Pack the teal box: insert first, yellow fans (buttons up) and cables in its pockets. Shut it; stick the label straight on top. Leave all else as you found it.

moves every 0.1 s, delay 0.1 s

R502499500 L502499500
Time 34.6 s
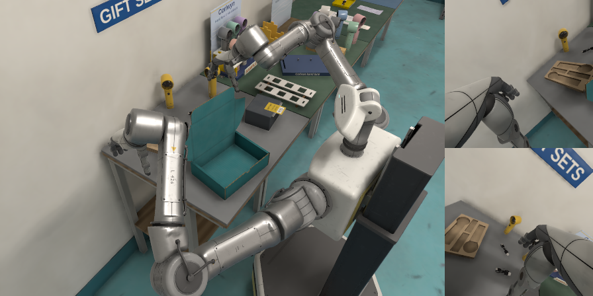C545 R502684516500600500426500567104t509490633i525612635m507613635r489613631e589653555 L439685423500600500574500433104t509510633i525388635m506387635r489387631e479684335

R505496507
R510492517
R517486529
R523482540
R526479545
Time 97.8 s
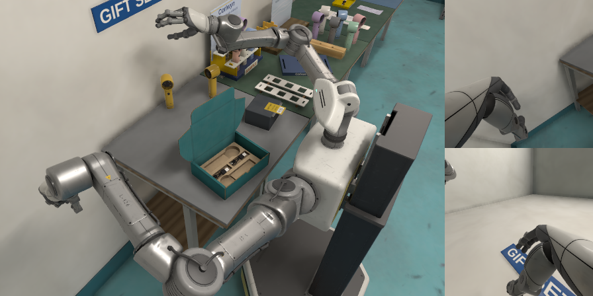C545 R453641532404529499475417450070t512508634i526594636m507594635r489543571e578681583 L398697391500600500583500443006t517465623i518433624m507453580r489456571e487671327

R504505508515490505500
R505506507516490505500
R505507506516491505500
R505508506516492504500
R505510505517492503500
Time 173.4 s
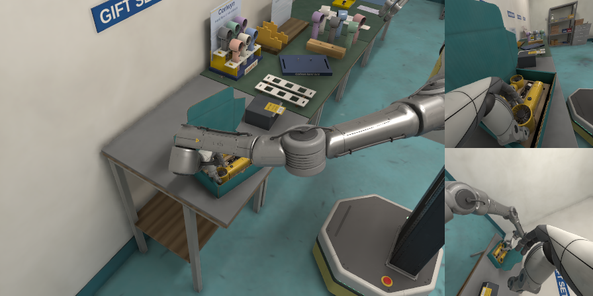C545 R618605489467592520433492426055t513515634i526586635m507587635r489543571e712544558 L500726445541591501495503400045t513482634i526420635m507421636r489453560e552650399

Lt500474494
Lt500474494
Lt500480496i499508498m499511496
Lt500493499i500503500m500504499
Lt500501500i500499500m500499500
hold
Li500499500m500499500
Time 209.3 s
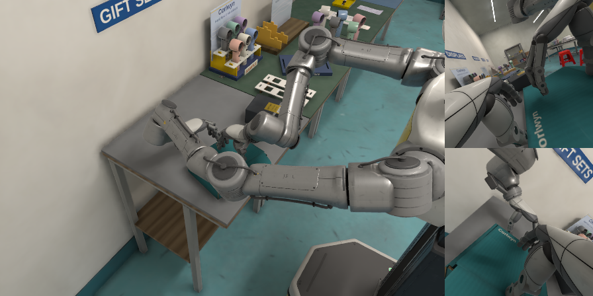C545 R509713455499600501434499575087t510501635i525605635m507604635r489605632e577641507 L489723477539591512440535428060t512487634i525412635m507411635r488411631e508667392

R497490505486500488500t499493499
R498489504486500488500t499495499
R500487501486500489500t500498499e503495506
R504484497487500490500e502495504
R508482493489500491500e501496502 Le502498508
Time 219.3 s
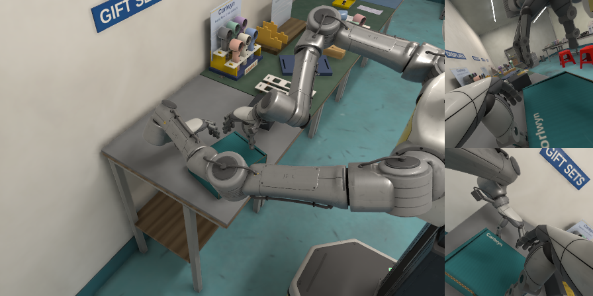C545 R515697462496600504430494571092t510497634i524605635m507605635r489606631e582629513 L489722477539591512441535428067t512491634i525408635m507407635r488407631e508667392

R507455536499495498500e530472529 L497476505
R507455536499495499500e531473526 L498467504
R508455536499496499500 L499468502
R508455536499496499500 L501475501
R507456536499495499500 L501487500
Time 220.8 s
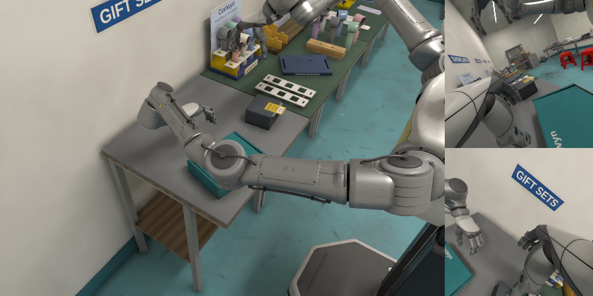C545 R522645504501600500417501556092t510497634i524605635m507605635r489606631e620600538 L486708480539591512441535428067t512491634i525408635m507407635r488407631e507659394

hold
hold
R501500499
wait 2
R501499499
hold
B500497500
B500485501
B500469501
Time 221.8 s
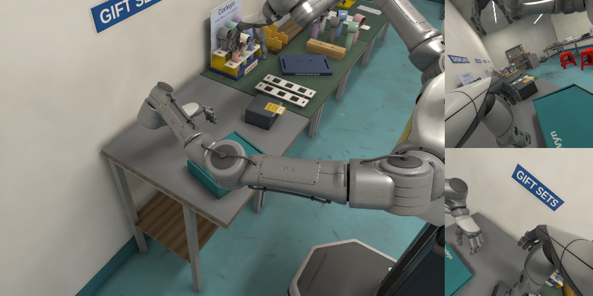C545 R522646504501600500417501556092t510497634i524605635m507605635r489606631e620600538 L486708480539591512441535428067t512491634i525408635m507407635r488407631e507660394

B499456501
R506499507499500501500 B499450501
R504499502 B499452501
B500462501
B500479501
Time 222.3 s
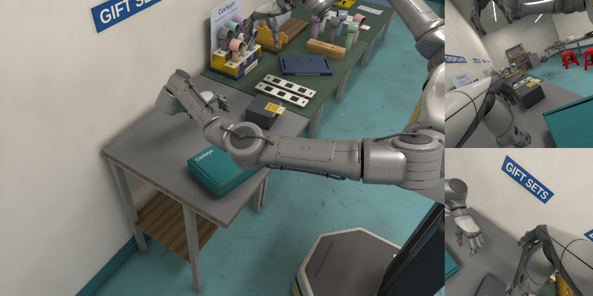C545 R537646525500600499417501556092t510497634i524605635m507605635r489606631e634600559 L501707500539591512441535427067t512491634i525408635m507407635r488407631e522659415

hold
hold
hold
hold
hold
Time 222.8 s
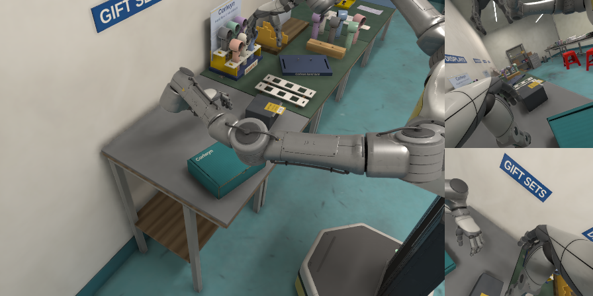C545 R537645525501600500417500555092t510497634i524605635m507605635r489606631e635600560 L501708500539591513441536427067t512491634i525408635m507407635r488407631e522660415

hold
hold
hold
L506498502500496502500t500498500i500502500m500502500r500502500
L513497508500492504500t501494500i500505500m500505500r500505500
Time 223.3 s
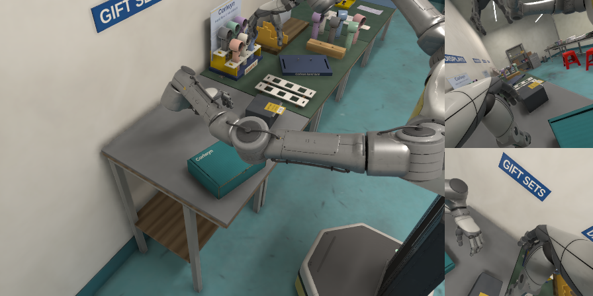C545 R537646526500600499417501555092t510497634i524605635m507605635r489606631e635600560 L501708501539591512441535427067t512491634i525408635m507407635r488407631e522659416

L519496512500488507500t501491500i500509500m500508500r500508500
L522495514500485508500t502489500i500510500m500510500r500510500
L523495515500483508500t502489500i500511500m500511500r500511500
L522495514501482507500t502490500i500510500m500511500r500511500e494489477
L521495513502482507500t500498500i500505500m500505500r500505500
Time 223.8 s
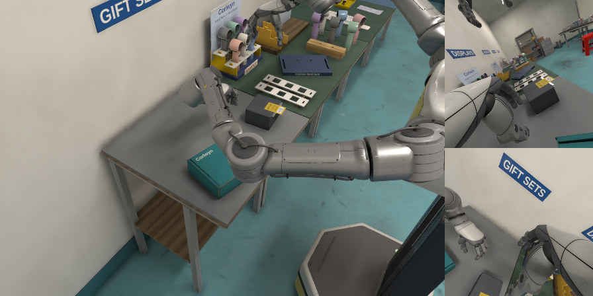C545 R537645526500600499417501555092t510497634i524605635m507605635r489606631e635600560 L509706508524595518455528415044t514479634i525419635m507419635r488419632e519660400

L519495511502482507500t500498500i500503500m500504500r500503500
L517495509503482507500i500502500m500501500
L515494507503483506500t501487497i499508498m500504499
L515493504504483505500t500499500i500501500m500501500
L514494502505483505500t500495500i500502500m500502500
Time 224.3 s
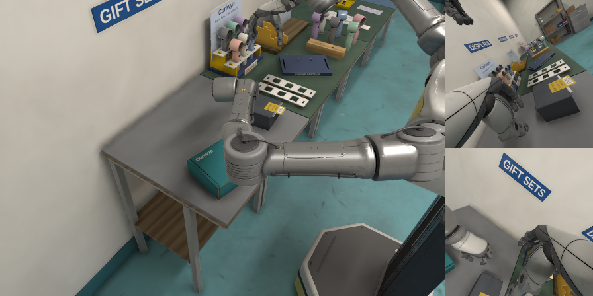C545 R537645526500600499417501555092t510497634i524605635m507605635r489606631e635600560 L518704515503597526484526405025t515469633i524430634m507427635r488425631e516650390

L511495500505483505500t499504502i501496501m500499501
L508495498506483504500
L509495497507482504500
L513497496507482504500t500501500
L518499496507483504500
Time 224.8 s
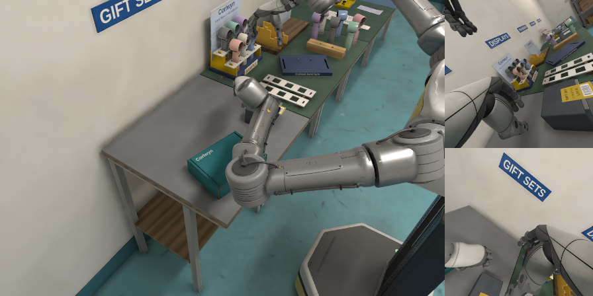C545 R537646526500600499417501555092t510497634i524605635m507605635r489606631e635600560 L522701515488594533509534407029t515472635i525426635m507427636r488425631e520668386

L522501496508483504500e518545507
L527503497509484504500e522546511
L532505498510484505500e527548515
L537507498510484505500
L541508498510485504500
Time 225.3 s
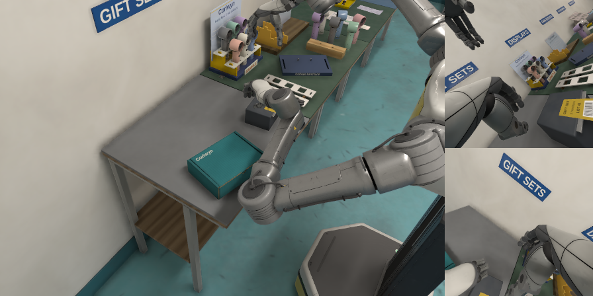C545 R537645526500600499417501555092t510497634i524605635m507605635r489606631e635600560 L533701513471586542533550420030t515472635i525426635m507427636r488425631e530692390

L545510499510485504500
L548512499511485505500e543543526
L551513500511485505500e545538527
L551513500510486505500e547533526
L543510500509489504500e541524521
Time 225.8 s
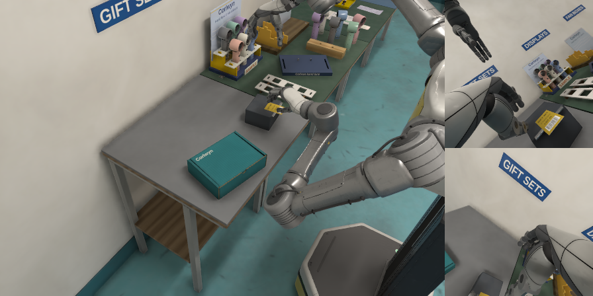C545 R537646526500600499417501555092t510497634i524605635m507605635r489606631e635601560 L556706513452574548547567443030t515472635i525426635m507427636r488425631e551715403

L532508500506492503500e530516514
L517505499503496501500e516508508
L506502499
hold
hold
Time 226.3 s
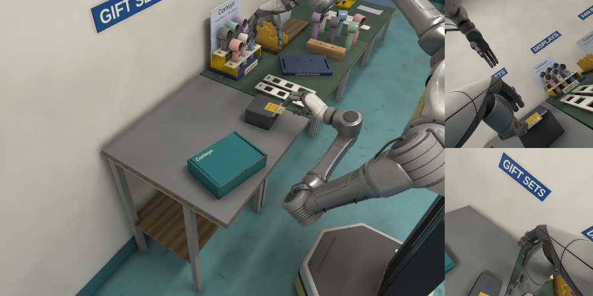C545 R537646526500600499417501555092t510497634i524605635m507605635r489606631e635601560 L569709514443567549551575457030t515472635i525426635m507427636r488425631e565723409

hold
hold
R501499499 L500500499
L499500499
hold
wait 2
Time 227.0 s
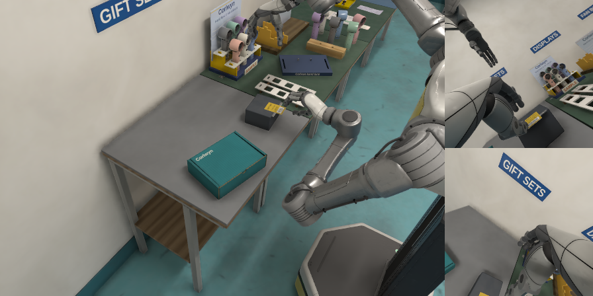C545 R537646526500600499417501555092t510497634i524605635m507605635r489606631e635601560 L569709514444567548551574456030t515472635i525426635m507427636r488425631e565723409

L497503502
L493508506
L490513510
L488515512
L487514511501499500500e495496502
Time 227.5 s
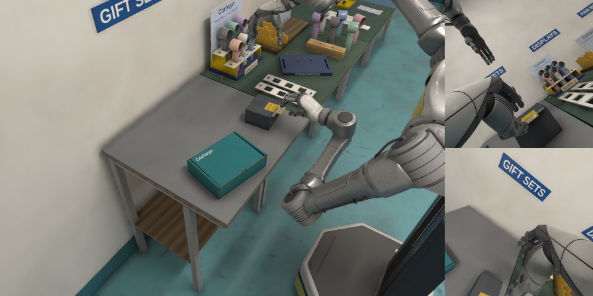C545 R537646526500600499417501555092t510497634i524605635m507605635r489606631e635601560 L566714517443567548551574456030t515472635i525426635m507427636r488425631e564723409

L489512508
L492510506500500500500
L495507504
hold
hold
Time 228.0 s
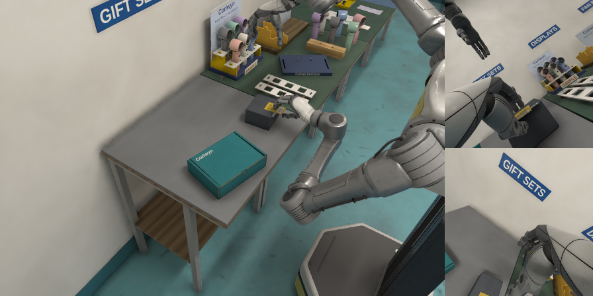C545 R537646526500600499417501555092t510497634i524605635m507605635r489606631e635600560 L561719521443567548551575457030t515472635i525426635m507427636r488425631e563722409

L500499499
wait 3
Lt501496500i500503500m500504500r500504500
Lt501494500i500505500m500506500r500505500
Lr500505500
Lt501495500i500505500m500506500r500505500
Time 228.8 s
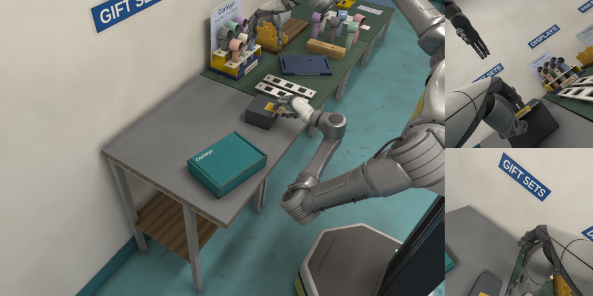C545 R537646526500600499417501555092t510497634i524605635m507605635r489606631e635600560 L561719521443567548551575457024t515469634i525429635m507430636r488429631e563722409

Lt501495500i500505500m500506500r500505500
Lt501495500i500505500m500506500r500505500
Lt501495500i500505500m500506500r500506500
Lt501495500i500505500m500506500r500506500
Lt501495500i500505500m500506500r500506500
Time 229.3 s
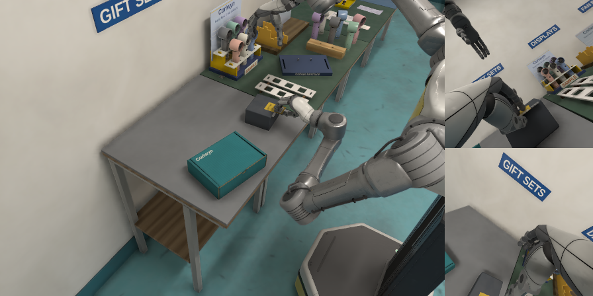C545 R537646526500600499417501555092t510497634i524605635m507605635r489606631e635600560 L561719521443567548551575457008t517461635i525436636m507439636r488436632e563722409

Lt501495500i499506500m500501499r500506500
Lt500500499
Lt500496498i499503498m499505497r500505500
Lt501491497i499504497m499506498
Lt501490497
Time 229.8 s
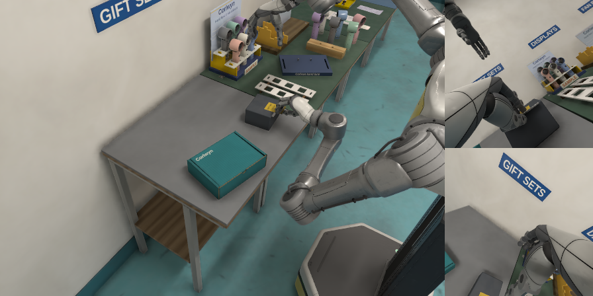C545 R537646526500600499417501555092t510497634i524605635m507605635r489606631e635600560 L561719521443567548551575457003t517459634i525440636m507440636r488444632e563722409

Lt500492498i499505499r500503499
Lt500494498i499505498
Lt500495498r501504498
Lt500494498i499505498
Lt499494498
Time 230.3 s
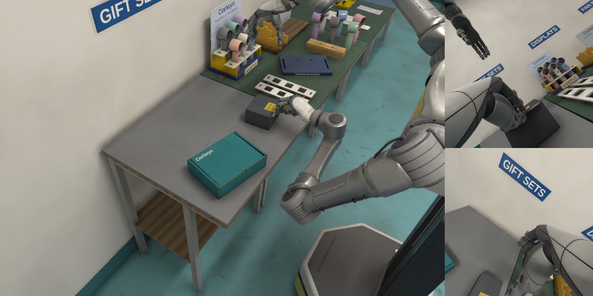C545 R537646526500600499417501555092t510497634i524605635m507605635r489606631e635601560 L561719521443566548551575457000t518456634i525440635m506441636r489446632e563722409

R497503496499498500500t500502500i500495501m500496501r500496500 L501498499t499494498
R491510491498494501500t501506500i500492500m500492500r500492500 L501494499t499494498
R483519485497490502500t501509500i500489500m500490500r500490500 L501488499t499494498m500504499
R477526479495486503500t502510500i500489500m500489500r500489500 L501484499t499496498i500503499m500502499r500501500
R473530476494484504500t502510500i500489500m500489500r500489500 L501481498t499496498
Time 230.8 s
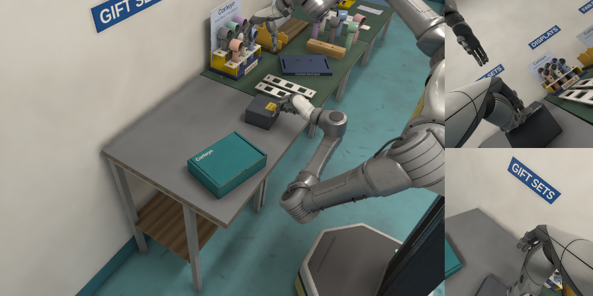C545 R531653520499600495410501543072t511506634i524594635m507594635r489595631e630607561 L561715521443567548551574457000t518455633i524442635m506443636r489449631e563721411

R471531475494484504500t502510500i500494500m500490500r500489500 L500479499t498496499m500502499e494494507
R471532476494483504500t501509500i500495500m500495500r500495500 L498476496t498496499e490492504
R471532476494483504500t501503500i500496500m500497500r500497500 L493475490500502500500t498495499
R471532476494483505500t500503500e478532492 L484480480500504501500t498496498
R470532476495483505500t500503500m500498500e479530490 L473491467500506501500t498496498
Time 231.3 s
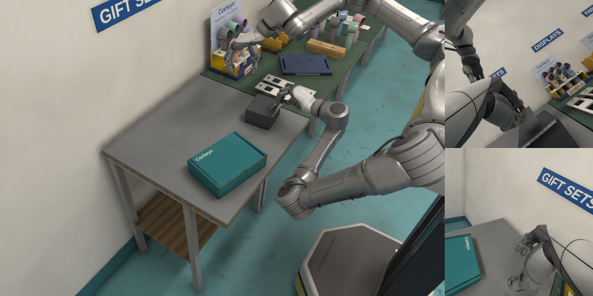C545 R515670508496599483401499514052t513516634i524584635m507585635r489585631e619623558 L557704517444567550549574455000t518455634i525442635m506443636r489448631e557718409

R470533477495483506500t501513498i500493499m500495499r500499500e477531487 L465500458500507500500t498495498i499503499
R469533477495484506500t500501500i501500500m499500500 L463502455500507500500t498495498
R470533479496484507500m500501500 L463500455500506500500t498495498e475479431
R473531479497484508500 L464498455500506500500t497495498e478472431
R478529477497484508500i500501500 L465499455500506500500t497495498e484469431
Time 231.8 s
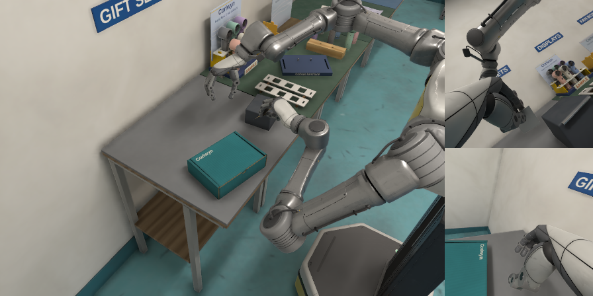C545 R498688496493596474402489483049t513519634i525584635m507583635r489584631e608638550 L538704495451567556544574449000t518456633i524442635m506443636r489448631e543708373

R483527473496484508500 L465499455501506500500t497495499e490467432
R487525470496484509500 L465499455501506500500t497495498e496464434
R491524467496484509500 L466501456501506500500t497495498e502464438
R495522465496484508500 L466502456500506501500t497495498e509466443
R499521463496485508500 L465503456500506501500t496495498e516473448
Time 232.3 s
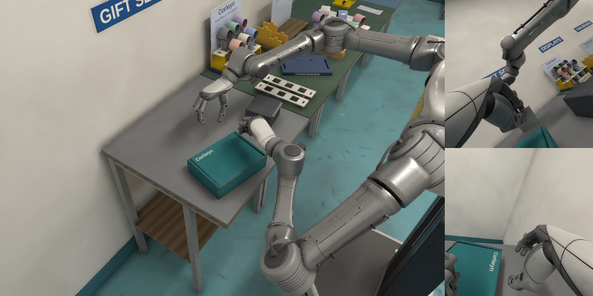C545 R491701481489593466412475459049t513518634i525584635m507584635r489584631e601650542 L521704473457566561538575446000t518456633i524442635m506443636r489448631e541693345

R502517466496487508500 L469503460501506500500t496495498e519482459
R503513473497489506500 L477503469500505500500t496495498e518493472
R502508484498493504500 L487502482500503500500t496495498e514502485
R502503493 L495500493t496495498
Lt496495498
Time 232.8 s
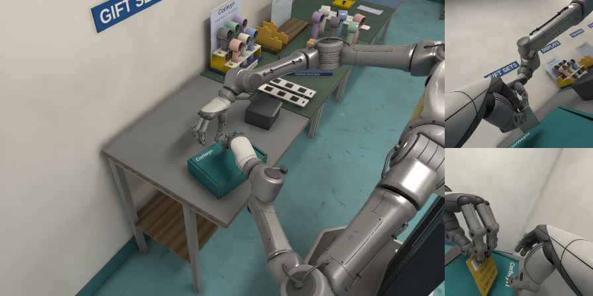C545 R491708466487590459425464445049t513518634i525584635m507584635r489584631e598663532 L509706457463566565533575443000t518456633i524442635m506443636r489448631e549684325

Lt496494498
Lt496494498
Lt496495498
Lt496495498
R503498502 L502499501t496495498
L502499502t496494498
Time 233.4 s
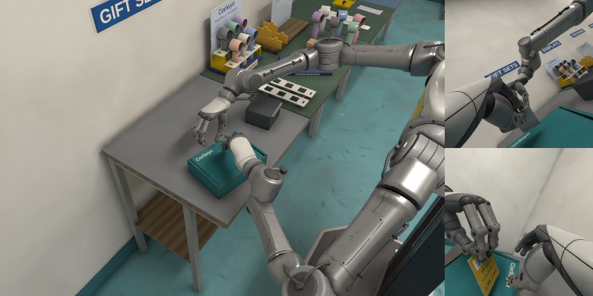C545 R491708466487590459425464445049t513518634i525584635m507584635r489584631e598663532 L508706457462566565533575443000t518456633i524442635m506443636r489448631e550685324

Lt496494498
Lt496495498
Lt496495498
L502500500t496495498
L502503500503495496500t496494498
L501508501505491493500t496494498
L502511500504493495500t496495498
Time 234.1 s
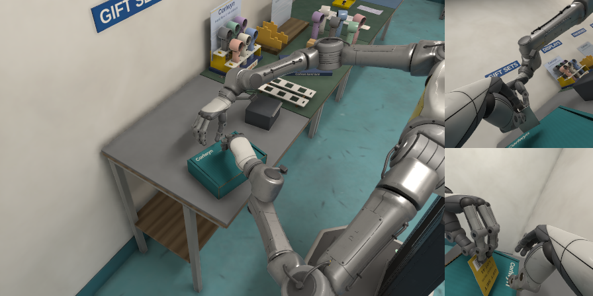C545 R491708467487590459425464445049t513518634i525584635m507584635r489584631e598663533 L509707457462566565539575447000t518456633i524442635m506443636r489448631e551688326

L503513499501497498500t496495498
L504511498t496495498
R502499499 L505510497t496494498
R507503495 L504508496t496494498e506506499
R512507490 L504507496t496495498e505505499
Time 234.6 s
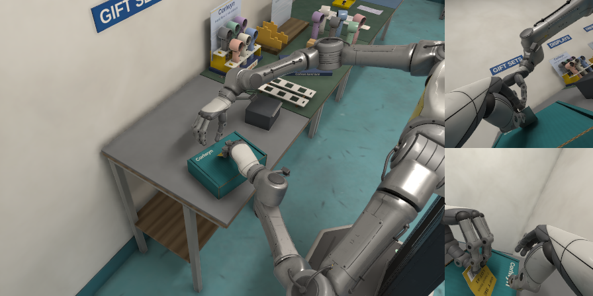C545 R491708466487590459425464445049t513518634i525584635m507584635r489584631e598663533 L510713456461566565544575450000t518456633i524442635m506443636r489448631e555693325

R513510488 L505507497t496495498e506506499
R512510488 L504506498t496495498e506507500
R509510491 L503503499t496494498e503504501
R507509494 Lt496494498e500502501
R505509497501500500500 L501499500t496494498
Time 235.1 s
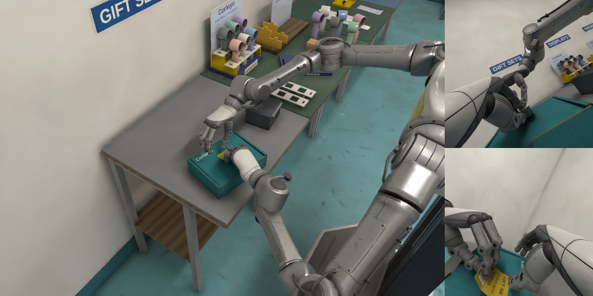C545 R497714461487590459425464445049t513518634i525584635m507584635r489584631e600666534 L511717455461566565544575450000t518456633i524442635m506443636r489448631e557695325

R503507499 Lt496495498
R502504499500500500500 Lt496495498
Lt496495498
Lt496494498
Rt500499500 Lt496494498
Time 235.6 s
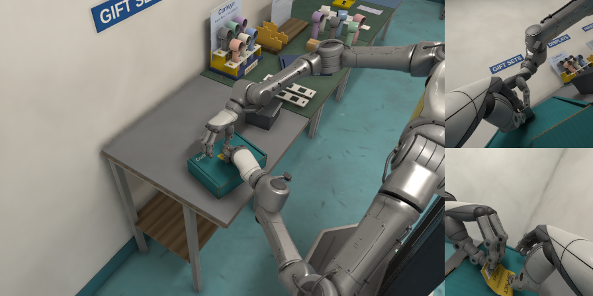C545 R497717461487590459425464445049t513519634i525584635m507584635r489584631e600667534 L511717455461566565544575450000t518456633i524442635m506443636r489448631e557695325

Lt496494498
R502501500 Lt496495498
R502502500t500498500 Lt496495498
R503503499 Lt496495498
R504503497 Lt496494498
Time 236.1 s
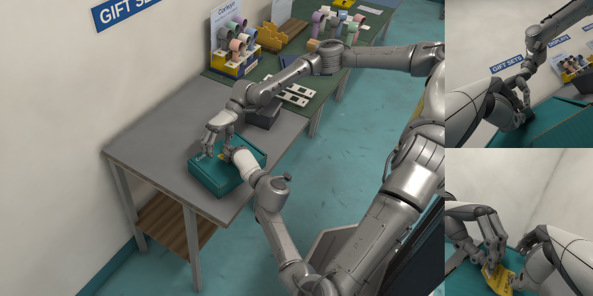C545 R497717461487591460425464445048t513519634i525584635m507584635r489584631e600667534 L511717455461566565544575450000t518456633i524442635m506443636r489448631e557695325

R504503496 Lt496494498
R504503496t499496501 Lt496494498
R504503496 Lt496495498
Rt499495501 Lt496495498
Lt496494498
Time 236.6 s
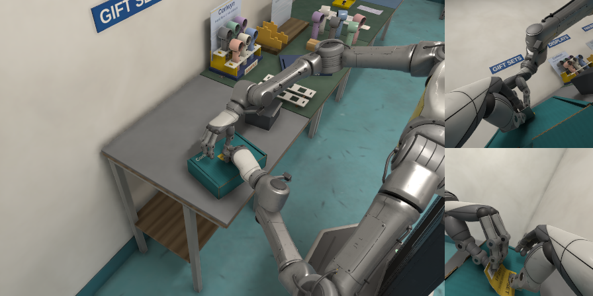C545 R498717460487591460425464444047t514520634i525584635m507584635r489584631e600667534 L511717455461566565544575450000t518456633i524442635m506443636r489448631e557695325

Rt499494501 Lt496494498
Lt497496499i500502499m500501500
Rt499493500 Lt499499500i500501500
Lt500501500i500499500m500499500
Rt499492500 Lr500499500
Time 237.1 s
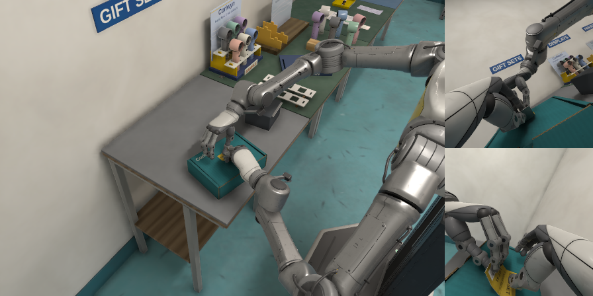C545 R498717459487591460425464444047t514520634i525584635m507584635r489584631e600667534 L511717455461566565544575450000t518456633i525442635m506443636r489448631e557695325

R503502500 Lt500501500i500499500r500498500
Rt499492501 Lt500502500i500498500m500498500
R502503500t499491501 Lt499504500i500497500m500496500r500496500
Lt499508500i500495500m500493500r500493500
Lt499509501m500494500r500490500
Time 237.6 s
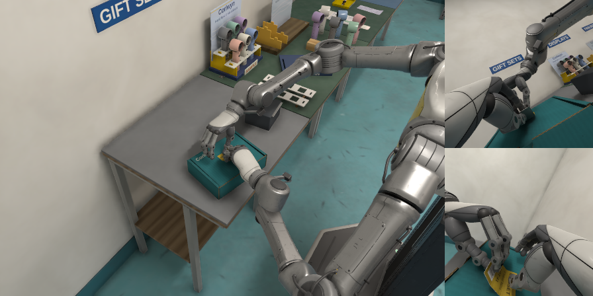C545 R498717459487590460425464444048t513519634i525584635m507584635r489584631e600667534 L511717455461566565544575450002t517458633i524440635m506440636r489446631e557695325

Lt499508501i500497501r500490500
Rt498491500 Lt499506501i500498501
hold
Rt498490500
L500498502496500496500
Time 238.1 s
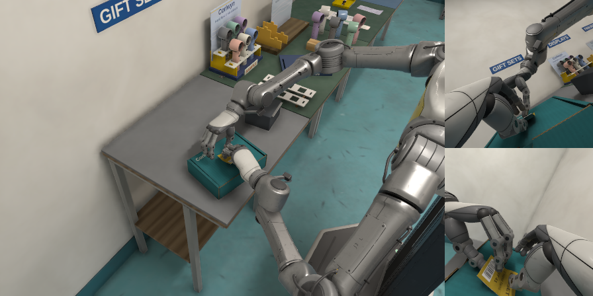C545 R498717459487591460425464445048t513519634i525584635m507584635r489584631e600667534 L511717455461566565544575450018t515469634i524435636m506434636r489434631e557695325

Rt498490501 L499498504492500492500t500499500
R503503501 L498498504488500490500
R503503501t498490501 L499499504486500488500t500498500
L499499503485500488500t500498500
Rt498489500 L499499503485500487500t500498500
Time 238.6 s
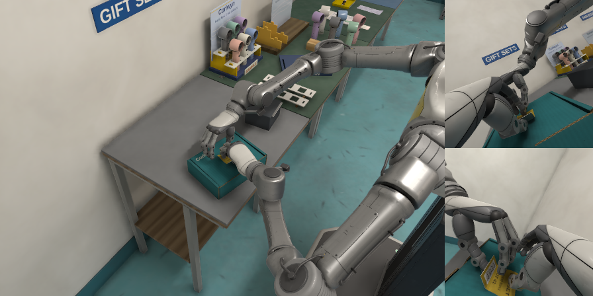C545 R498717459487590460425464445049t513519634i525584635m507584635r489584631e600667534 L510717456474581552555557438018t515469635i524435636m506434636r489434631e541674329

L500498502485500487500t500497500
L501498501485500488500
Rt498489500 L502498499488500490500e483464515
L504498497491500492500t500498499
L506496495495500495500
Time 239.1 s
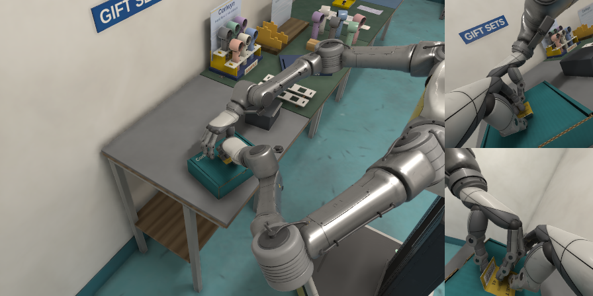C545 R498717459487590459425464445049t513519634i525584635m507584635r489584631e600667534 L510719455491594532563530428015t516466635i524435636m506434636r489434631e532658335

L508494494
Rt498488500 L508489492t500501500
R502503501t498489500 L508486490501500502500
L507481481503500503500
L506479471504500504500
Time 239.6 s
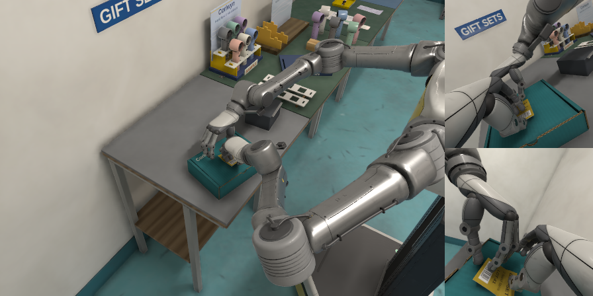C545 R498717459487590459425464445050t513517634i525584635m507584635r489584631e600666534 L514714451494596529564526428014t516465634i524435636m506434636r489434631e534650330

L504477464505500505500
L502478463506500505500
L502482469505500504500
Rt498490500 L502488477504500503500
L501494489
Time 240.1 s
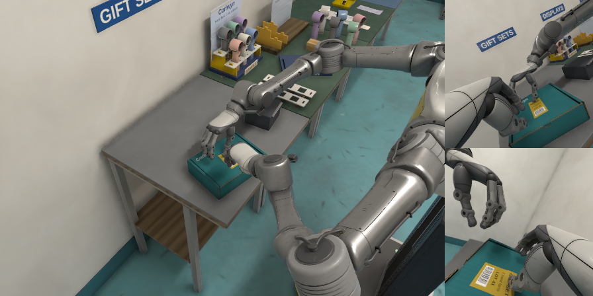C545 R498716459487590460425464445050t513517634i525584635m507584635r489584631e600667534 L515703433485592537562538431014t516465634i524435636m506434636r489434631e548637314

hold
hold
Rt498491500 L501499500
R503503500
R505503498
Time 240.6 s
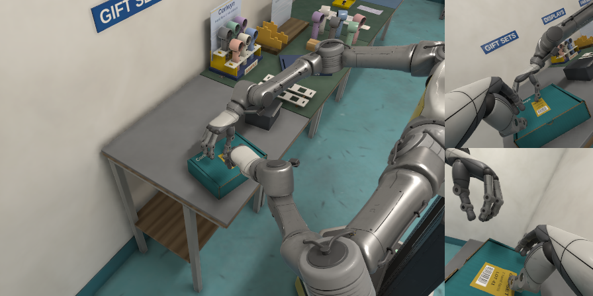C545 R498717459487590459425464445050t513517634i525584635m507584635r489584631e600667534 L515702431485591538561539431014t516465634i524435636m506434636r489434631e549636313

R508503494
R510503492
R510503491t499492501
R510504491t499493501
R510504491t499494501
